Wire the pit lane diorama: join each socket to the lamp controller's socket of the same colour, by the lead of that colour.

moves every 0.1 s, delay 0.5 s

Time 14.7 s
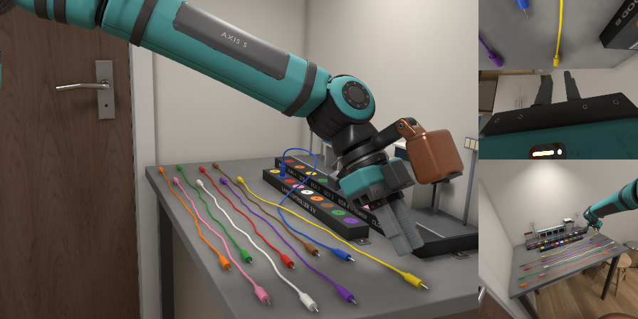C515 R562579404540580455574500567023

R501507498493500493500
R503516496486501488500
R504524495482501484500
R504524496483501485500
R502521499488500488500
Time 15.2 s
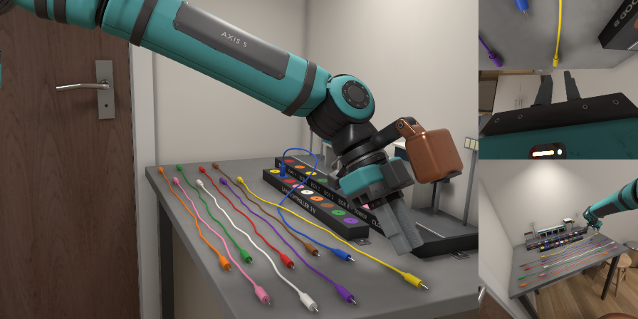C515 R562579405540580455574500567023

R501512500
R499505501497500497477
R499501501
hold
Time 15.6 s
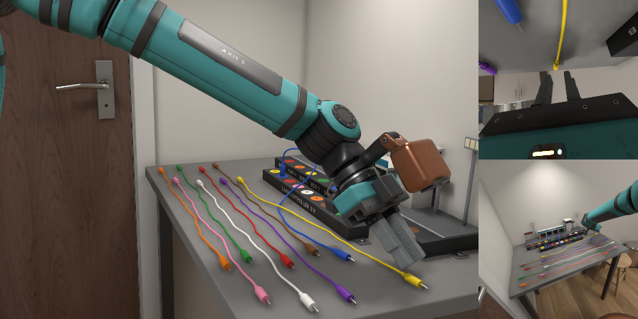C515 R563585403549566444575500566023

hold
hold
hold
R499499500
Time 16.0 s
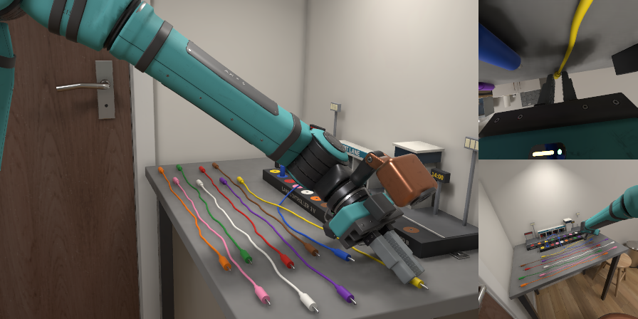C515 R564589403554558439575500566011

R497495502
R494489505
R488477512501500501500
R483465518502501502500
R478453524505504504500
R474445528508508506500
R471441531513513509500
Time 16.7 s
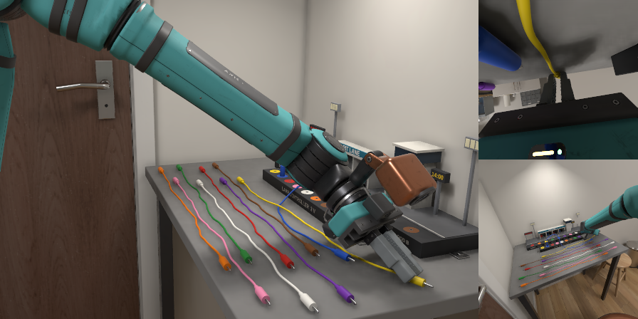C515 R564589403554557438575500566010

R470441534517518512500
R469445540521522513500
R469450546523525513500
R470460554524527511500
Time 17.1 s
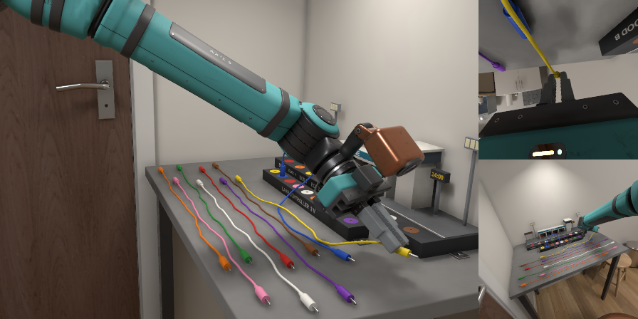C515 R558578409551561439577500564010

R471469560525528510500
R473482566526528508500
R475491569526528506500
R477498571527528503500
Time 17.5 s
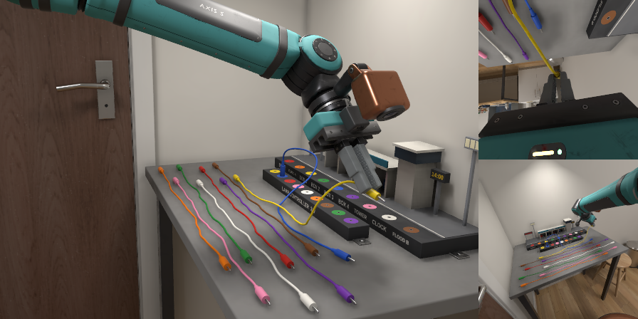C515 R549559420531577444588499547010

R478501572527528501500
R479503573527528499500
R479504573527528498500
R480505574527528495500
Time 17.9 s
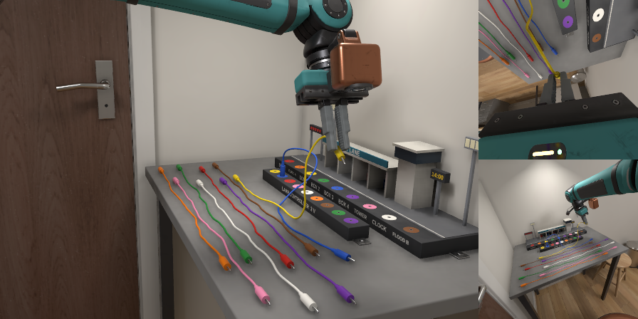C515 R540550440508592462598499518010

R480505574526528493500
R480504574525528491500
R480504574524528490500
R480504574521525489500
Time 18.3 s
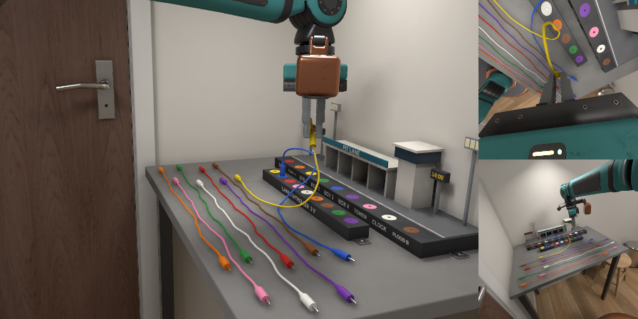C515 R533550463500599489599498487010

R480504573517521490500
R482504567512515492500
R484503559508509495500
R488502544505505497500
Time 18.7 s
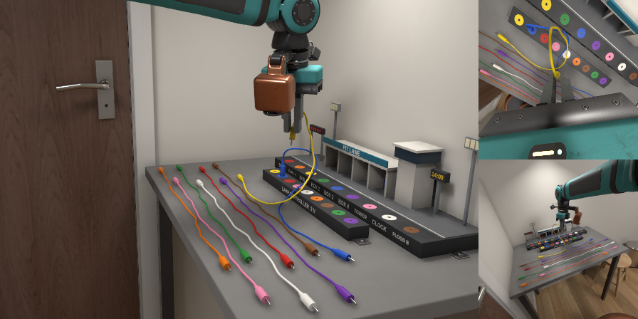C515 R526552487509598515590499457010

R492501530
R495500516
hold
R499499502
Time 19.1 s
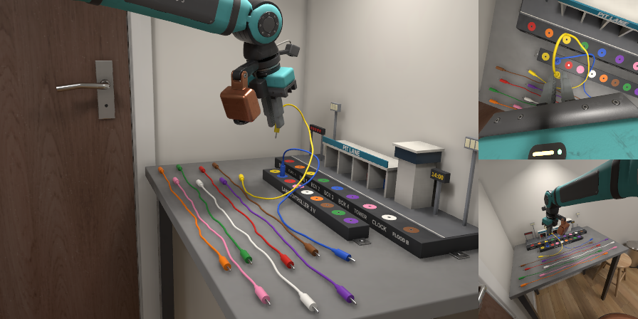C515 R520554510524593529578499437010

hold
hold
hold
hold
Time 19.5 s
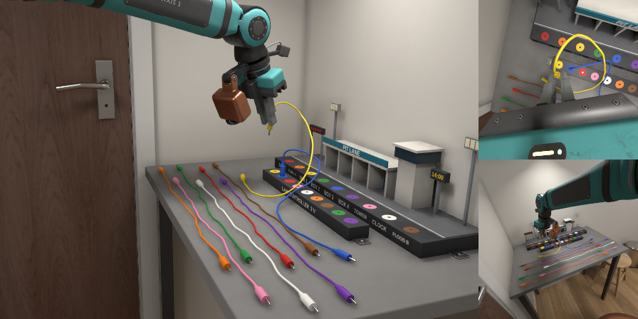C515 R518554520526591531576500435010

hold
R499499498
hold
hold
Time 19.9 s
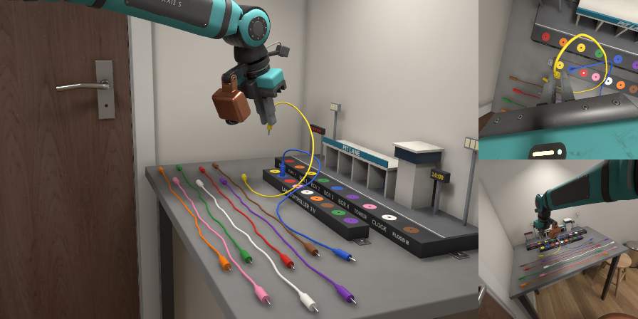C515 R518554521526591531576500435010

hold
hold
hold
hold
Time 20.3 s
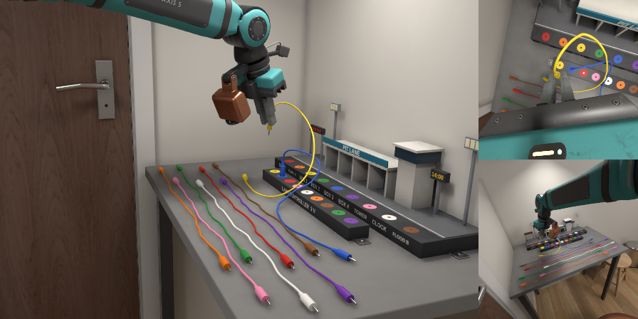C515 R518554521526591531576500435010

hold
hold
hold
hold
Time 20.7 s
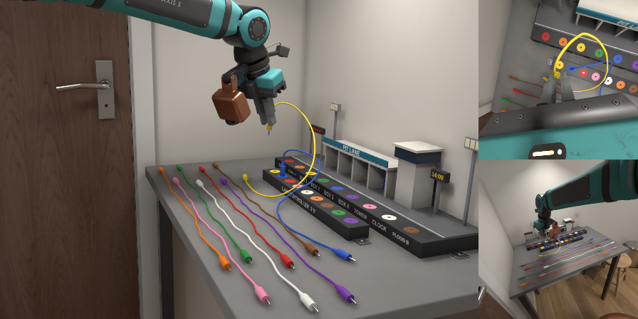C515 R518554521526591531576500435010

hold
hold
hold
hold
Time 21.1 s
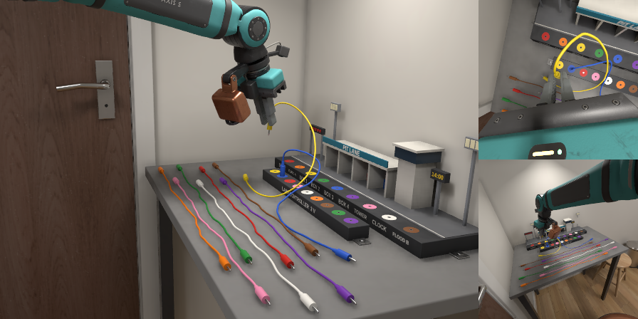C515 R518554521526591531576500435010

hold
R501500500502500499500
R503502502504500497500
R506507506507500494500
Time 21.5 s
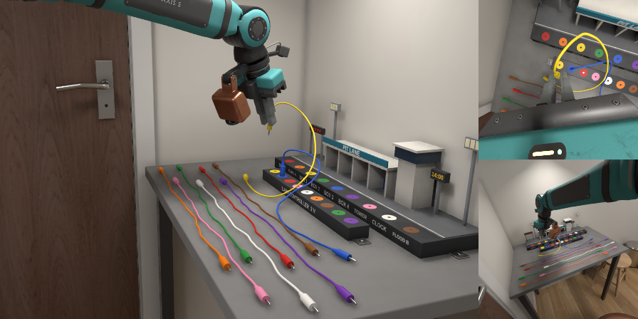C515 R518554521526591531576500435010

R509512510509500492500
R510526511510500491500
R509539511510500492500
R506549507507500494500
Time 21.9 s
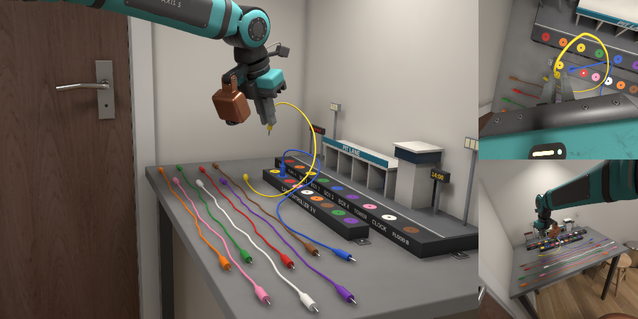C515 R518555521527591532576500435010

R502551503
R500544500
R499534499
R499524499
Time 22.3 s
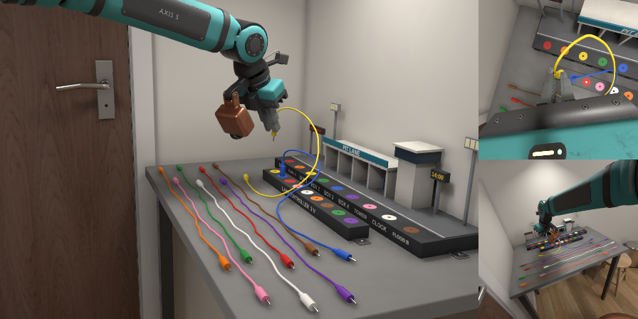C515 R521560524534585540576500435010

R499518499
R500515498
R500514498
R500513499
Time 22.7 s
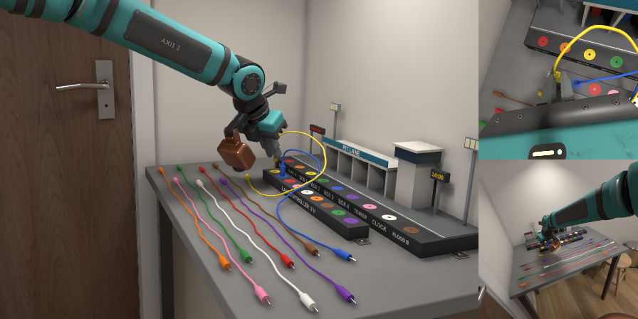C515 R522576526538582544576500435010

R500509499
R500505499
R500500499
R500499499
